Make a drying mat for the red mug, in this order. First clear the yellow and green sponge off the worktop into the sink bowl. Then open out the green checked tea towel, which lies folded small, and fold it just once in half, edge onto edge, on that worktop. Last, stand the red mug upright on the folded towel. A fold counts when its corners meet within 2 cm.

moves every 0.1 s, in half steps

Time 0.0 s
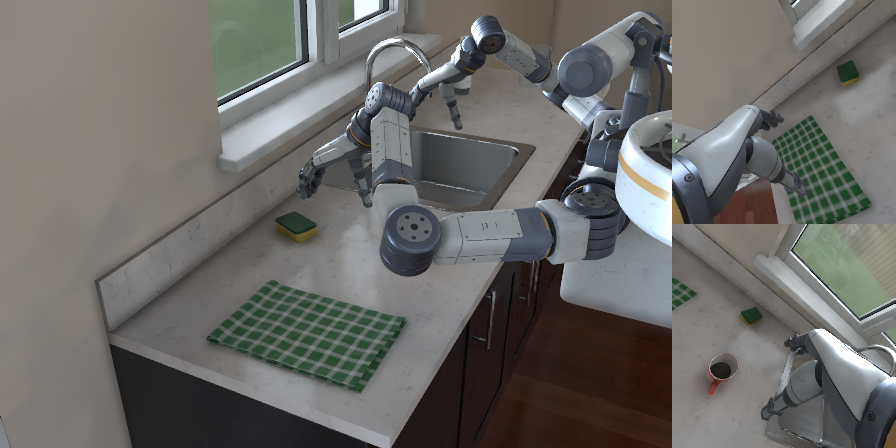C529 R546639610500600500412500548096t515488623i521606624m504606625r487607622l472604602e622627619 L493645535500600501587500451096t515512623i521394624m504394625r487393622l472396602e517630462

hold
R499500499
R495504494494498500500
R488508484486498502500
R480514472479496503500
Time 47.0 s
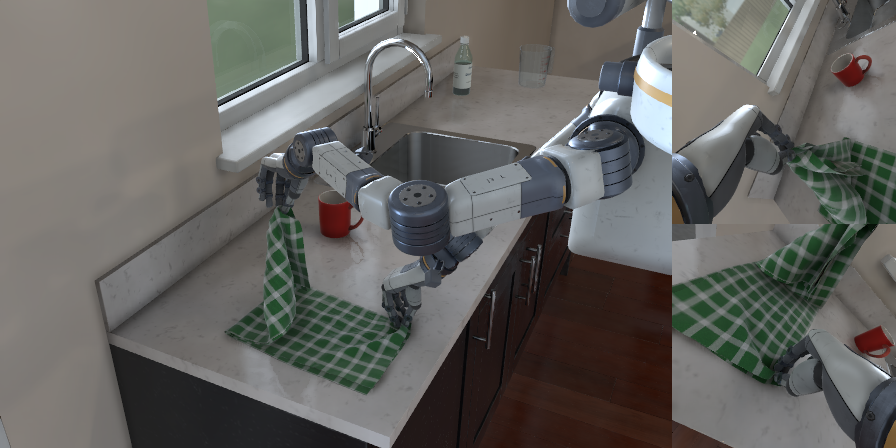C529 R522710524500600500410500543000t514538624i521552626m508551626r487547622l473549609e588657567 L467652543473595515527523407000t516465624i521451625m508452625r488453622l472451610e519617456

R504470510 L512498486497506500500
R505444512 L517498480497508500500
R506426513 L519496477499508501500
R506412516e486476526 L523496471497510503500
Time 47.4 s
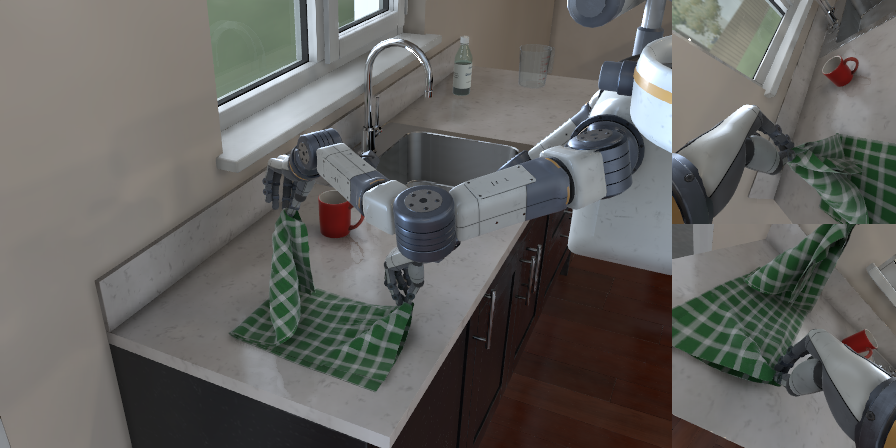C529 R523697527500600500410500543000t514538624i521552626m508551626r487547622l473549609e587655571 L470651539473595515522522405000t516465624i521451625m508452625r488453622l472451610e520616451

R510408520e485472528 L526496466497512503500
R514410530e489474532 L530496462497514503500
R522414539500498500500 L533494459496514501500
R530424554504486502500 L532492460496514501500
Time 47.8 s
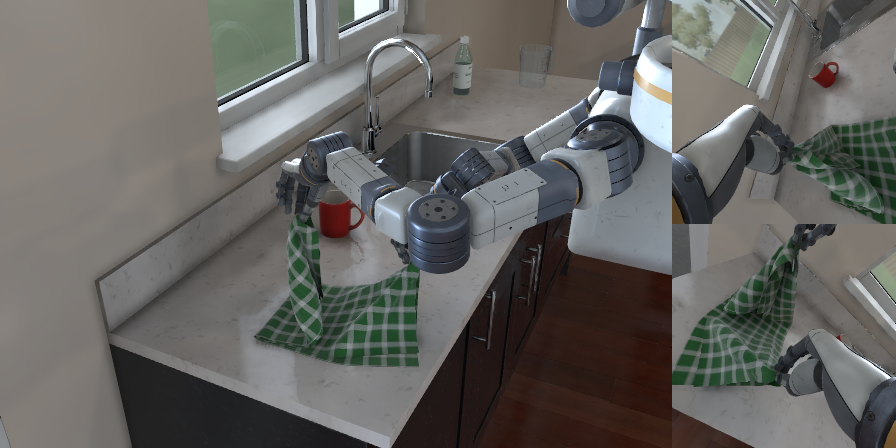C529 R527677534499600500409499541000t514538624i521552626m508551626r487547622l473549609e585650578 L477650530472595516511519403000t516465624i521451625m508452625r488453622l472451610e524615442

R537434567508474503500 L532494460494514503500
R543446580510468505500 L533494459494516503500
R548458586510466505500 L533494459497516503500
R551468589510466505500e590460596 L533496459497514503500
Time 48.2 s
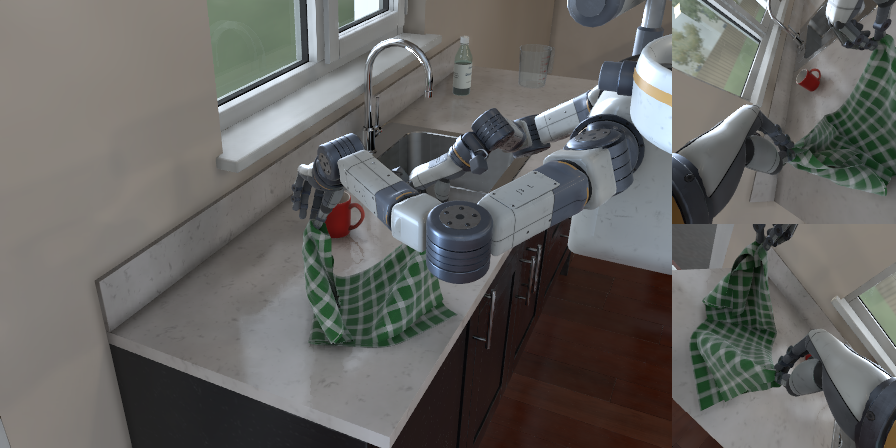C529 R537666552495600507402494518000t514538624i521552626m508551626r487547622l473549609e596644596 L484649521471594516500517401000t516465624i521451625m508452625r488453622l472451610e529614433

R551470592510466505500 L532494458496514501500
R551470592510468505500 L532494460494514503500
R551470592510468505500 L532494460494514503500
R552472593510468505500 L533494459496514501500
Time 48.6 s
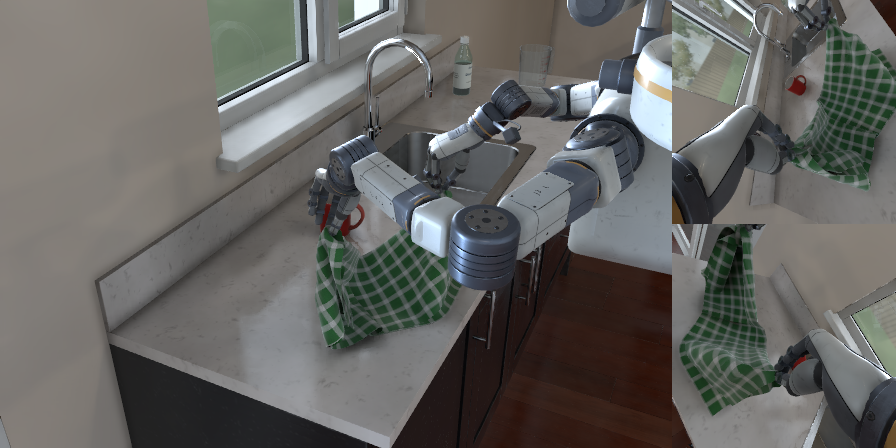C529 R548659572488599512401489492000t514538624i521552626m508551626r487547622l473549609e622632614 L491648512471594516489513401000t516465624i522451625m508452625r488453622l472451610e534611426

R552472593510466505500 L532494458497514503500
R552470593510466505500 L532494460497514503500
R552470593510468505500 L532494460496514501500
R550470590508470506500 L529496463496514501500
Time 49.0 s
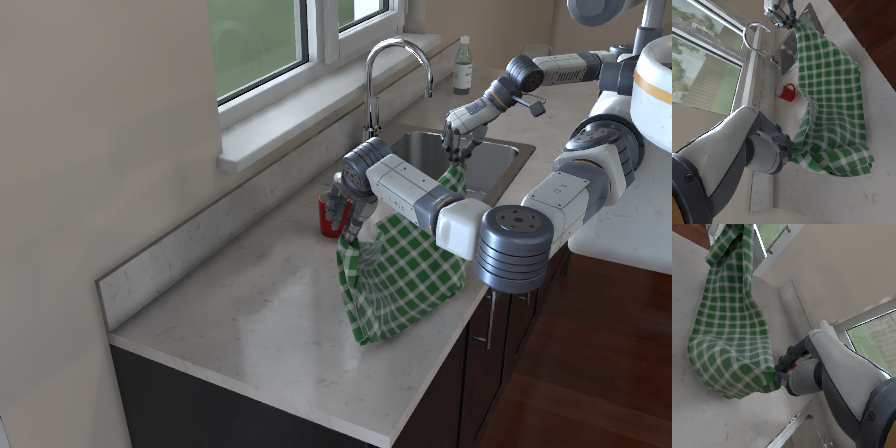C529 R558654590483597514405488470000t514538624i521552626m508551626r487547622l473549609e651612616 L497647504471594516480511403000t516465624i522451625m508452625r488453622l472451610e541608419

R546472586508470506500 L524496467496512501500
R543474580508472503500 L523496471496510501500
R539476573508474503500 L518496475496508501500
R531480555507478505500 L515498481499508501500
